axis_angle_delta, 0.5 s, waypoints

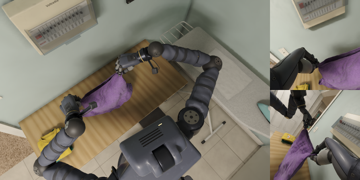R 472 -143 432, 18 39 -90, 39 81 44, 0, tips 17 37 125, 22 50 126, 8 50 127, -13 46 122, -27 49 110. L 473 106 433, 26 -29 -92, -96 -11 -24, 0, tips 16 -46 123, 23 -52 126, 7 -46 125, -13 -47 122, -28 -49 109. Base. Camera 81 70 1266, 30 -24 -92, -62 -78 0

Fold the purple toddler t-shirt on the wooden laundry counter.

right position: 0.0 0.0 0.0; thumb: 0.3 3.6 -1.8; index: -0.4 -2.0 -1.0; middle: -0.4 -1.2 -0.7; ring: 0.0 0.1 0.0; little: 0.0 0.0 0.0
left position: 0.0 0.0 0.0; thumb: 0.3 -3.0 -1.7; index: -0.4 2.0 -0.9; middle: -0.2 0.8 -0.5; ring: 0.0 0.0 0.0; little: 0.0 0.0 0.0
base: 0.0 0.0 0.0
